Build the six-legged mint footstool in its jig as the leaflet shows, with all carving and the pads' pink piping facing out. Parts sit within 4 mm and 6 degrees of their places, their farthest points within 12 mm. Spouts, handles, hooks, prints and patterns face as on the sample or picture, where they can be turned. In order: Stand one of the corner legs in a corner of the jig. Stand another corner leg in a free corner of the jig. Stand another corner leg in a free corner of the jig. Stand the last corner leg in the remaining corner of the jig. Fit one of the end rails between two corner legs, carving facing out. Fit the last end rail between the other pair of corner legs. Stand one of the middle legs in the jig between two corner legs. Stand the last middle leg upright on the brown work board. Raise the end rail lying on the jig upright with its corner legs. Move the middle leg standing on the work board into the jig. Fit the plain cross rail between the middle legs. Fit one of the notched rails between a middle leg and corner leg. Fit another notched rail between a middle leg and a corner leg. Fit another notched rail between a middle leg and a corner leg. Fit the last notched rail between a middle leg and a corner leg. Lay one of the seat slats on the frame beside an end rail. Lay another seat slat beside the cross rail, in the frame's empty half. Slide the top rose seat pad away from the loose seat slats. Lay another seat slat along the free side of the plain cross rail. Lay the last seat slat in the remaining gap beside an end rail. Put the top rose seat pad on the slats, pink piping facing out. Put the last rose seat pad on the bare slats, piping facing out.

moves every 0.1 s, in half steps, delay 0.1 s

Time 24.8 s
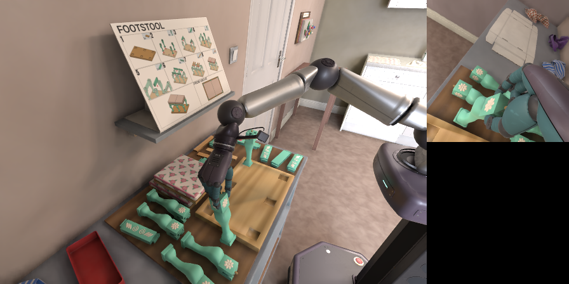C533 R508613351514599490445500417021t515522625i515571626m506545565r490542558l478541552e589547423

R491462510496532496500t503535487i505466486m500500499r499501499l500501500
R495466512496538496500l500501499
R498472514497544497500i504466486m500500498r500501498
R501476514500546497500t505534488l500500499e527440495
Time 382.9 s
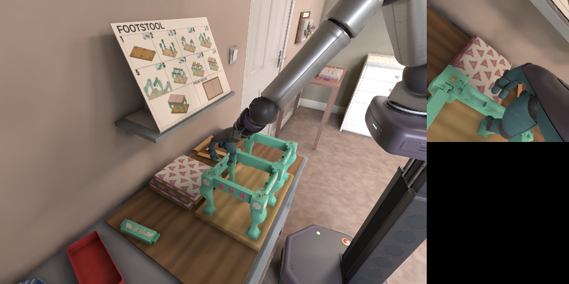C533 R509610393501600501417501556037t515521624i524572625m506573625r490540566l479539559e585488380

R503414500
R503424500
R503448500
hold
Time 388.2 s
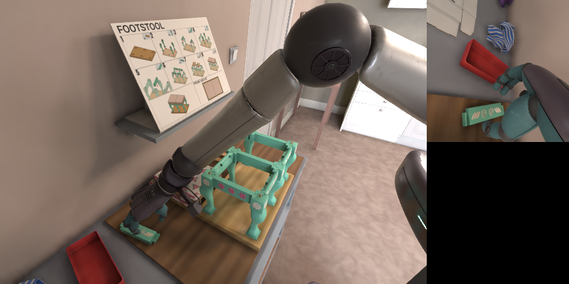C533 R456629343487597521413499450053t515513624i524581625m506581625r490540566l479539559e536513325

R490550529501454501500
R488550525501454501500
R488550522501454501500
R489550517500456500500
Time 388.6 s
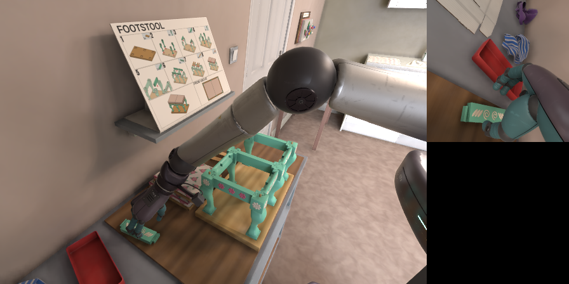C533 R453639348480597517432499426053t515513624i524581625m506581625r490540566l479539559e534526331

R492548515501458499500
R495542512501464499500
R499532504501470499500
R501520501
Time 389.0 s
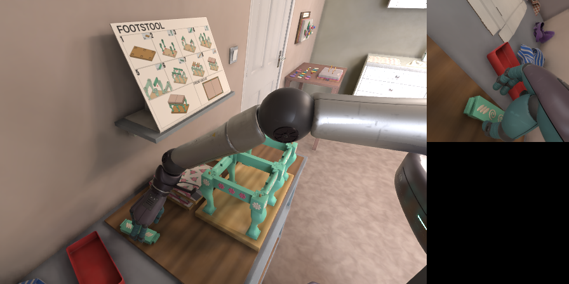C533 R451648351477597512453500412053t515513624i524581625m506581625r490540566l479539559e534543337

hold
hold
hold
hold
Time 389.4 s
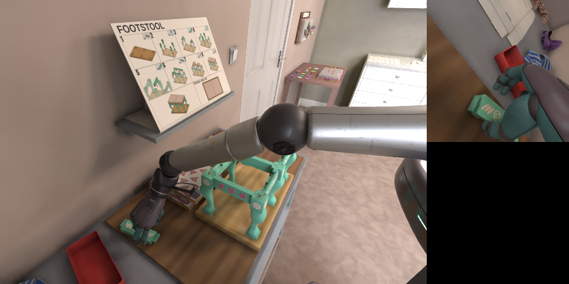C533 R451651351477597510460500408053t515513624i524581625m506581625r490540566l479539559e535550338

R503512503500500503500
R502524504
R503536503
R503534503
R503524500
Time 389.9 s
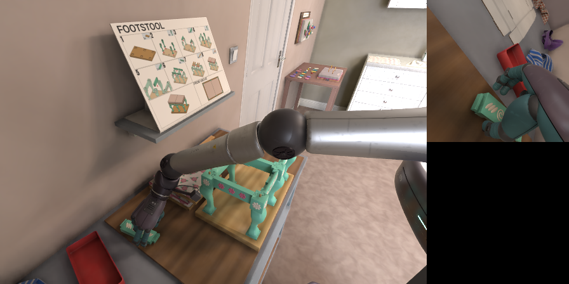C533 R451654351476596511460500408053t515513624i524581625m506581625r490540566l479539559e536554339

R503510500
hold
Rt500506500i500495500m500495500
hold
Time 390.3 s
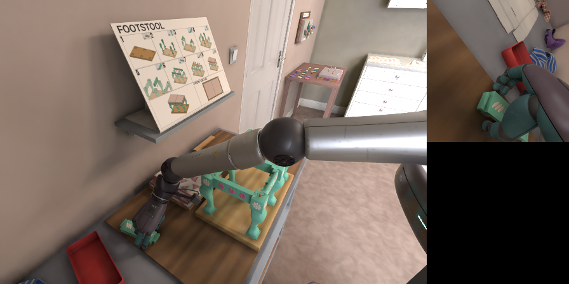C533 R451657351476596510460500408053t515513624i524581625m506581625r490540566l479539559e537558340

Rm500495500
Rt500504500i500495500m500495500
Rt500504500i500495500m500495500
Rm500495500
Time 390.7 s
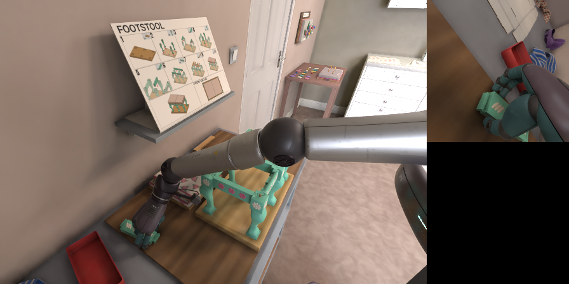C533 R451657351476596510460500408044t515518624i524578625m506576625r490540566l479539559e537558340

Rt500504500i500495500m500495500
Rt500499500i500495500m501500500
Ri500495500
Ri500494500
hold
Ri500493500
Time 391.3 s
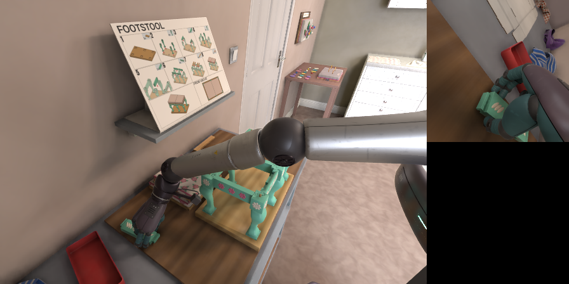C533 R450657351476596510460499408039t515519624i524574626m507572625r490540566l479539559e537558340

Ri500493500
Ri500492499
Ri500491499
Rt500504500i499495499m499498500
Rt501511498i499493498m499495498r500500498l500500499
Rt501518496i498490497m499492497r500500497l501500497
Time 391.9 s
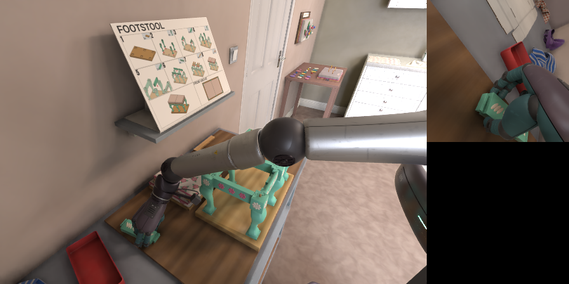C533 R450657351476596510460499408037t515519625i524570626m507572625r490540566l479539559e537558340

Rt501518496i499488497
Ri499487497m500493498r500500497l501501497
Rr500500497l501501497
hold
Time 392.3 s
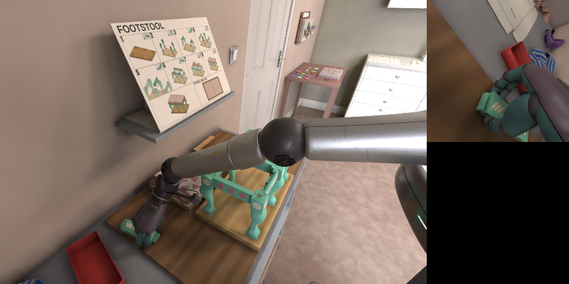C533 R450657351476596510460499408033t515522624i524570626m506570625r490540562l479539556e537558340

Rr500500497l500500498
hold
Rt502517496r499501497l500500498
R504488501
R504464501
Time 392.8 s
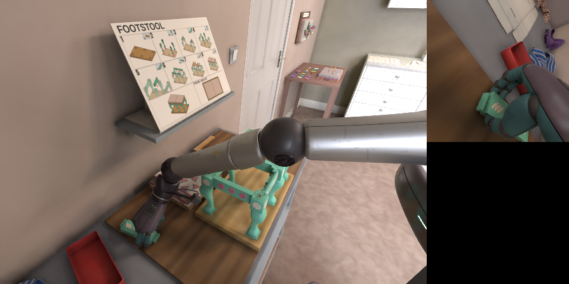C533 R450657351476596510460499409033t515522624i524570626m506570625r490541558l479540553e537558340

R503446500506504500500t502515497i498490498m500494499r500501498l500501499
R503448500517512499500t502512498i498491498m500495499
R507452504528522499500t502514498i498490498r500501499
R513446506534528501500t502516497m500494498r500501499l500501499
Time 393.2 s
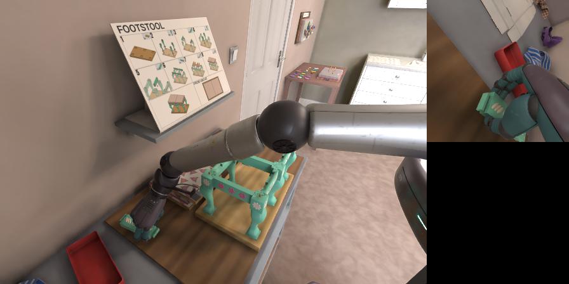C533 R451650352476596516456504410034t515521624i524569626m506570625r490542556l478541552e534548337

R523430510537530501500t502518496i499489497m500493498
R536416514540528498500r500501499e502376418
R550406516541524497500
R565396518542520492500
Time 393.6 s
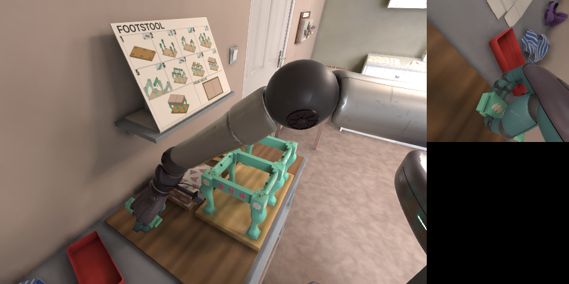C533 R454638354481590540442523422033t515521624i524569626m507570625r490543556l478542551e532527324

R579394518542514490500
R588396516542508484500
R595402514540504480500
R601406514536500476500
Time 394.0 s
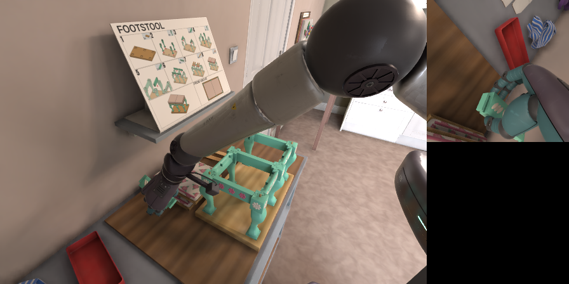C533 R468621358490578562439544434033t515521624i524569626m507570625r490543556l478542551e537508308

R607412514534498474500
R612420513533496470500
R618428513533496467500
R621434513531494466500
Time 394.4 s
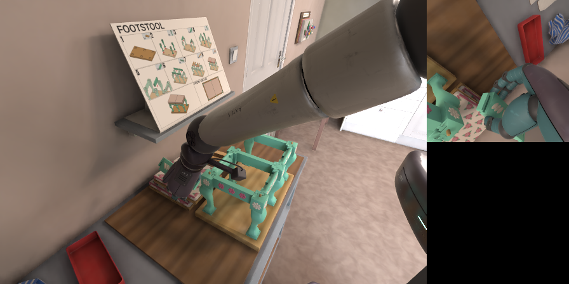C533 R486606361499565576448564444033t515521624i525569626m507570625r490543556l478542551e545499290

R624438513531494466500e546492414
R628446514530494465500
R631452514528494463500
R634460517528492463500
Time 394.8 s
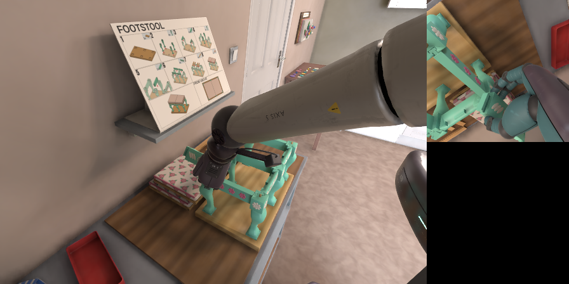C533 R504597363506552585461580454033t515521624i525569626m507570625r490543556l478542551e553496276

R635466518528492463500
R637474522528492463500e534524439
R637484525528492463500e529530442
R637494531528492466500
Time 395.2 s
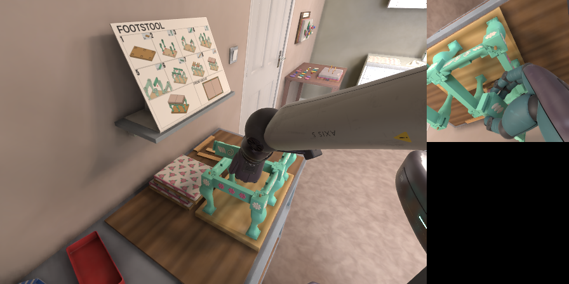C533 R527590366510536593481592467033t515521624i525569626m507570625r490543556l478542551e560498265

R636506535527492470500t503518496
R635518539526490475500
R624532543523490483500t503513497i498492498m499496498
R607542543522488491500
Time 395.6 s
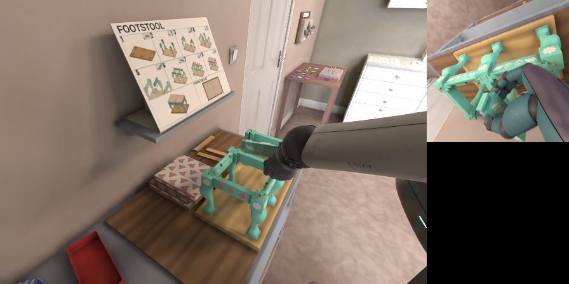C533 R552591373509516598501599484033t515521624i525569626m507570625r490543556l478542551e563504258

R584550542518486498500t503515497i498491498m499495498
R562554535516486504500t502516497i499490498m500494499
R541556526513486506500t502518496i499489497m500493498e443532556
R526554519512488508500e453552536
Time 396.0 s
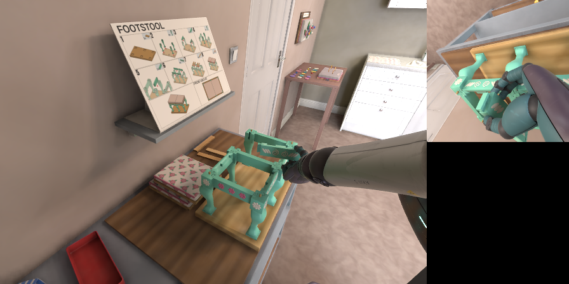C533 R565599380502505600503600495034t516521624i524570626m506570625r490543556l478542551e555509264

R516544509510490507500t502515497i499490498m500494498e470554516
Rt502513497i499491498m500495498
Rm500496499
hold
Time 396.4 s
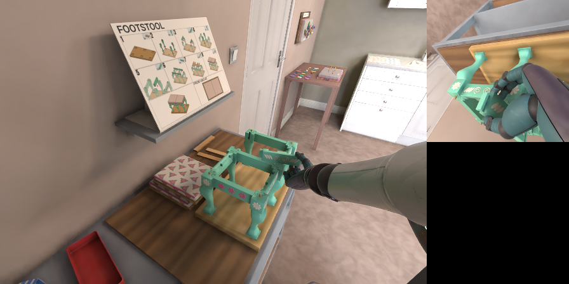C533 R567605382497499600500600501034t516521624i524569626m507570625r490543556l478542551e548517268

hold
R501500501
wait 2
R503500503
hold
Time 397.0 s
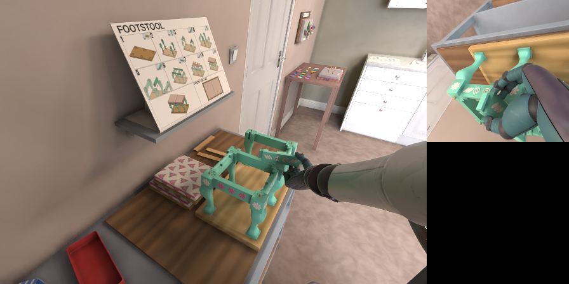C533 R567605382497500600500600500034t516521624i524569626m507570625r490543556l478542551e548518269

R503500503
hold
hold
R501506499499496499500
R501512496497494500500
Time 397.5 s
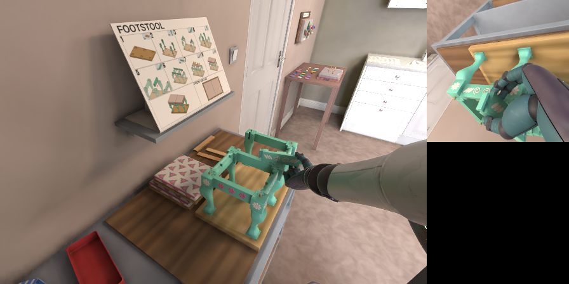C533 R567605382497500600500600500034t516521624i524569626m507570625r490543556l478542551e548518269

R501516496
R503516497497496500500
hold
hold
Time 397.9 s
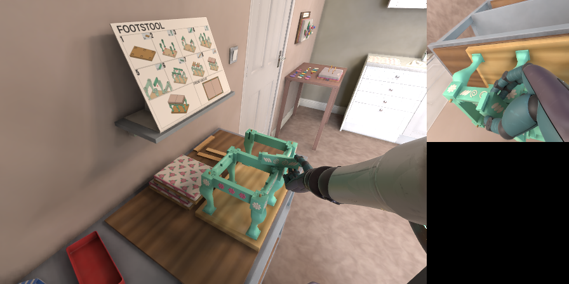C533 R567608381494501600500600499034t516521624i524569626m507570625r490543556l478542551e547518271

hold
Rt501513497
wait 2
Rt501506499i499496499m500498499
Rt501500500i500500501m500499500
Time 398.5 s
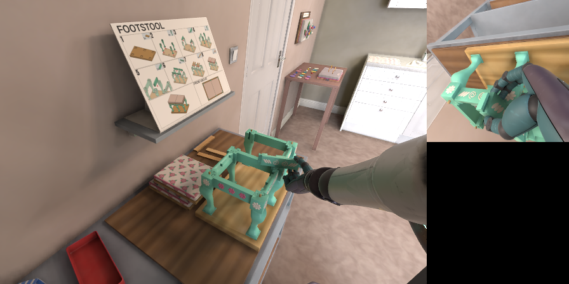C533 R567609381493501600500600499034t516521624i524569626m507570625r490543556l478542551e546518271

Rt500498500i500502500m500502500
Rt500496500i500504500m500504500
Rt500490500i500513499m500511500r500499502l500499501
Rt500489500i500513499m500512500r500498506l501498505
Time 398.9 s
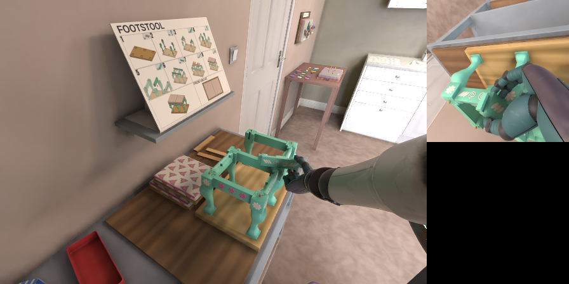C533 R567609381493501600500600499040t516518624i524573626m507573625r490543556l478542551e546518271

Rt500494500r500499504l500499504
Ri499503500r500497504l501498504
Rt499501500r500499505l500499504
Rl501499504
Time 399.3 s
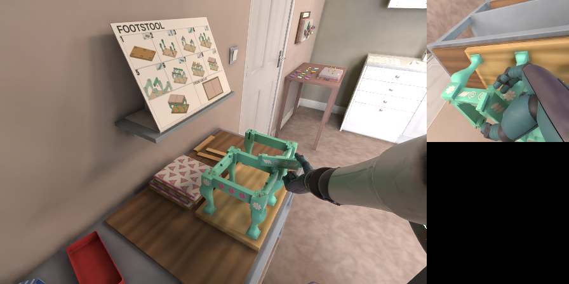C533 R567609381493501600500600499059t516510624i524584625m507584625r490541560l478540555e546518271

Ri500499500
Rr500500502
Rr500500501l500500501
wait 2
R503500476
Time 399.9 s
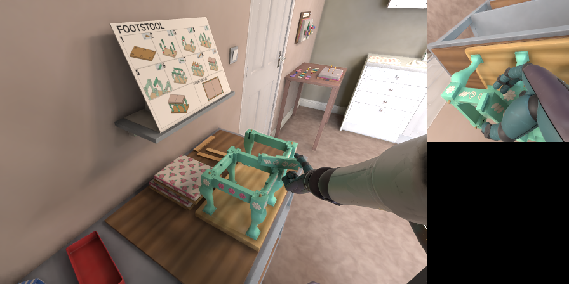C533 R567609381493501600500600499058t515510624i524583626m507584625r490540566l479539559e546518271

R502498450497502500500t500507500i500494500m500494500
R500492441489506501500t500513500i500488500m500488500
R495484449477512501500i500488500m500488500
R490474469465516500500t500502500i500499500m500499500
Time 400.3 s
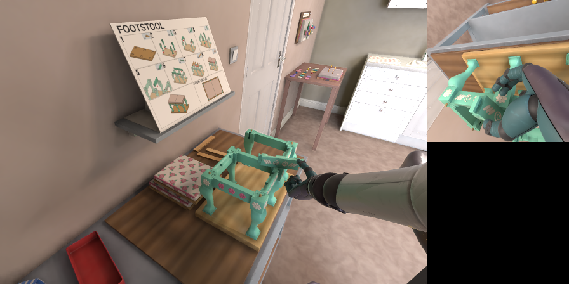C533 R567608375494503600501600497048t515516624i524578626m507579625r490540566l479539560e552517264

R485468487457516499500t501507499i500497499m500497499r500501498l500501499
R486462498453512498500t500499500i500498500m500499500r500501500l501500500
R485460505453510498500t501506499i500493499m500494499r500500499l500500499
R485460511453506498500t500500501i500498500m500498500r500500501l500500501e543380616
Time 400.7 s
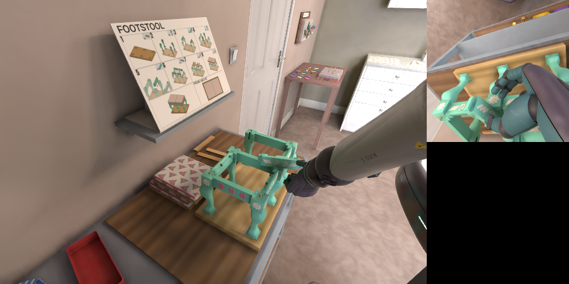C533 R565604370503526597500597474034t515524624i524572625m507572625r490541565l479539559e555493276

R487462515452504499500t500505500i500498500m500498500l500500499e549400610
R491464519452502499500t500498501i500501501m500501501l500500501e547418603
R491466522452500502500i500501500m500500501e545436596
R493468523452498505500e540448593
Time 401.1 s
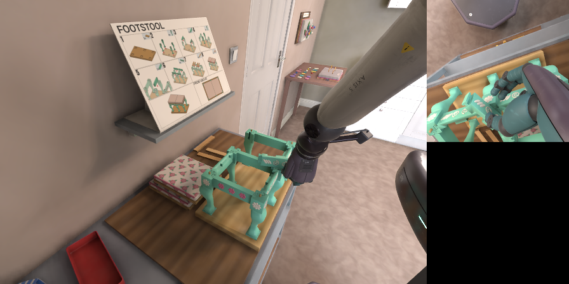C533 R562599372506555584501584445030t515525624i524569626m507570625r490541566l479539559e563475296

R493472526452498505500t500499500e535460595
R494474527452498508500e528472594
R494478530452498508500e520486591
R496482531452500511500
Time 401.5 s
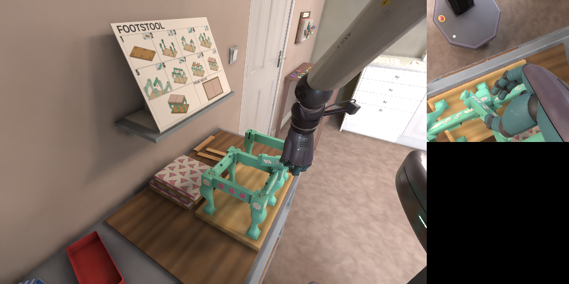C533 R560595375504576565499565424032t515523625i524570625m507570626r490541566l478539560e569467312

R494486533452500511500
R494490533452504511500
R493494534452506511500
R493500534452510511500
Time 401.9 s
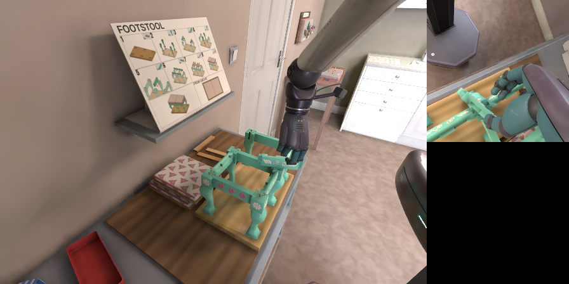C533 R559593380500591541496541409032t515523625i524570625m507570626r490541566l478539560e569468327

R493506534455514510500
R493514531456518506500
R493518529459520503500
R494520519465520500500
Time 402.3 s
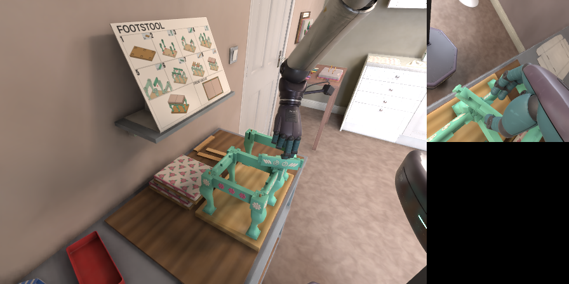C533 R557595385498599516486515402032t515523625i524570625m507570626r490541566l478539560e565475342

R496518513473516497500
R497514506483510498500
R501506501
hold
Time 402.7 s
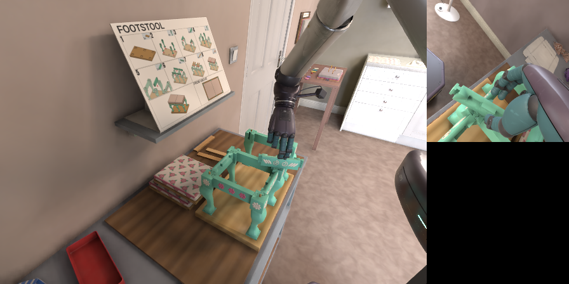C533 R556598386500600500478500402032t515523625i524570625m507570626r490541566l478539560e563483353

hold
hold
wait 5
R501512496500498500500
R501526493503496500500
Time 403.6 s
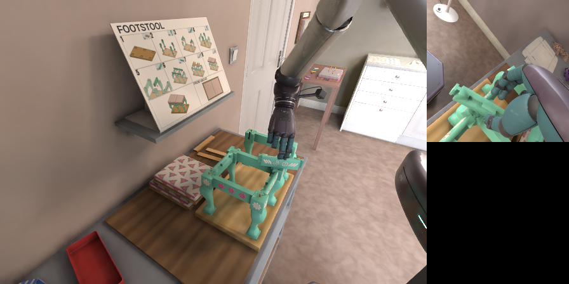C533 R556598386500600500478500402032t515523625i524570625m507570626r490541566l478539560e563483353

R500536494
R501536496
R501524499
hold
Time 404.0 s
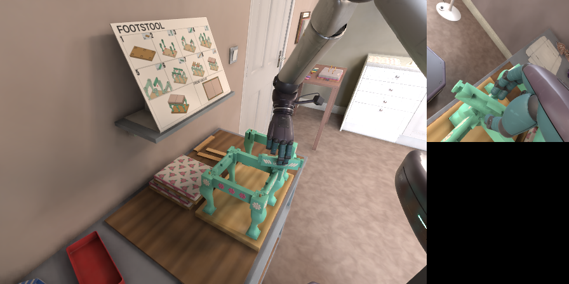C533 R556604386500600501479501402032t515523625i524570625m507570626r490541566l478539560e561486354

hold
Rt500506500i500496500m500494500
hold
Ri500496500m500494500
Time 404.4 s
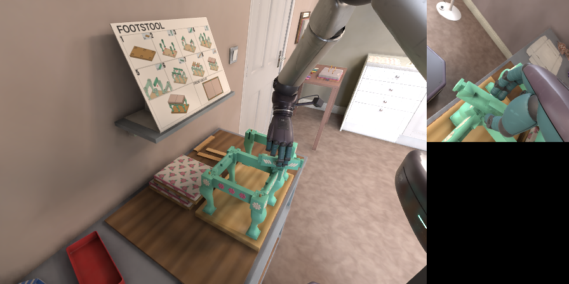C533 R556605386500600501479501402027t515526625i524568625m507567626r490541566l478539560e560487355

Rt500505500i500496500m500494500
Rt499504500i500496500m500494500
Rt499504500i500496500m500494500
Rt500500499i500496500m500499499
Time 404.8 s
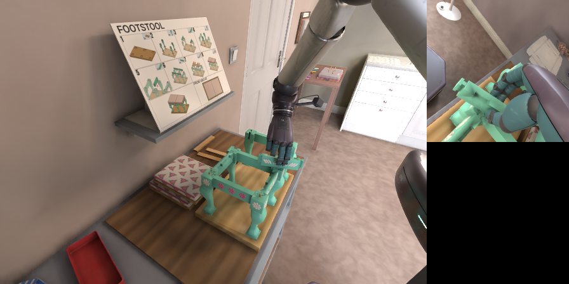C533 R556604386500600501479501402016t515531625i524563625m507561626r490541566l478539560e560487355

Ri500496500
Ri500496500
Ri500499500
Rt500508499i499498499m499496499l501500499
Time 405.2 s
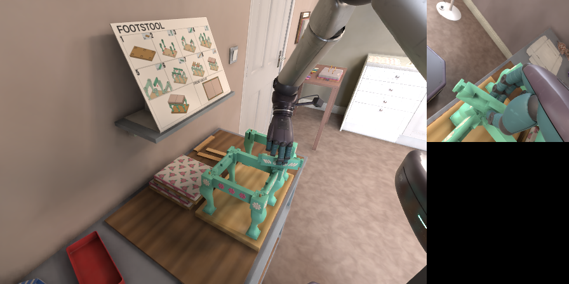C533 R556604386500600501479501402016t515529624i524559626m507560625r490541566l478539560e560487355

Rt501514497i499496498m499493498r500500497l501500497
Rt502518495i499493498m499492497
Ri499492498
Ri499491497m500491496r500500497l501500497
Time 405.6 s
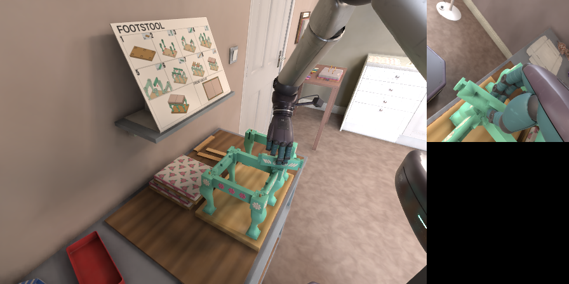C533 R556604386500600501479501402013t515532624i524560625m506559625r490541564l479539557e560487355

Rt501516495
Rr500500497
Rr500500497l500500498
hold
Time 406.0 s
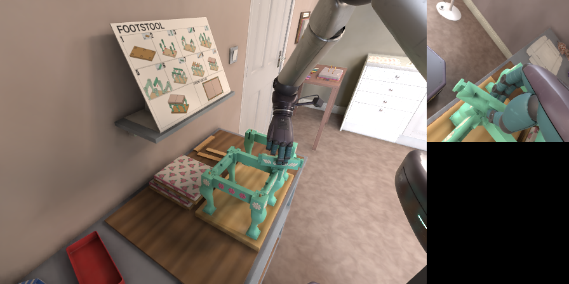C533 R556604386500600501479501402012t515532624i524559625m507559625r491540560l480539555e560487355

R503484500
R503460500r499501498l500501498
R500442503499510501500
R496442507497524500500
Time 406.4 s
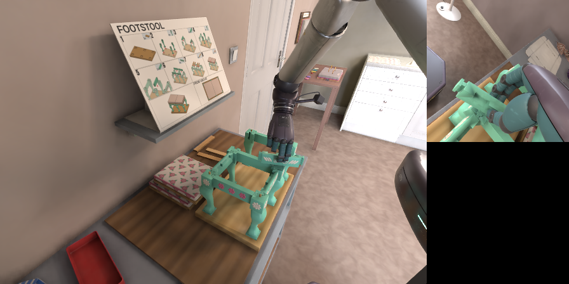C533 R556601386500600501479501402012t515532624i524559625m507559625r490541558l479540552e561486354

R491452516497536500500
R488466525499544499500r500501499l500501499
R483476530499546499500
R480482533497548500500
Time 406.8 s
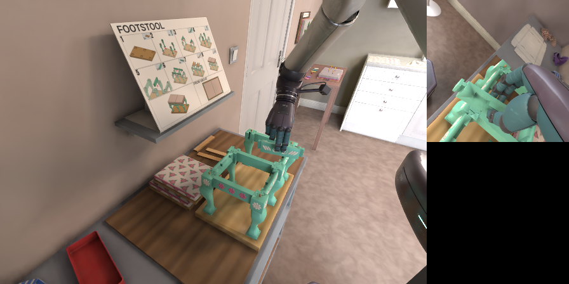C533 R554593389500600500459500409012t515532624i524559625m507559625r490541557l479541551e564481353

R480488536497548500500
R480490536497548500500r500501499l500501500
R479494538500548500500
R479494538500548500500
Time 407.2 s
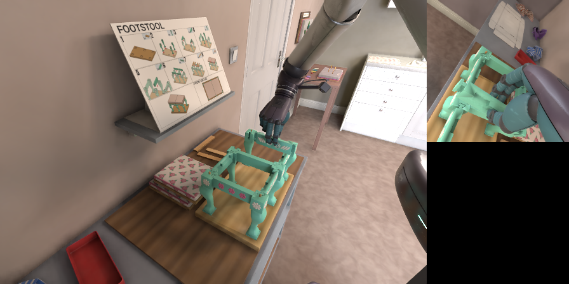C533 R551591394501600498438499421012t515532624i524559625m507559625r490542556l478541551e566481354

R478498539500548500500
R478498539497548500500
R478500539497550500500
R479500541497550500500
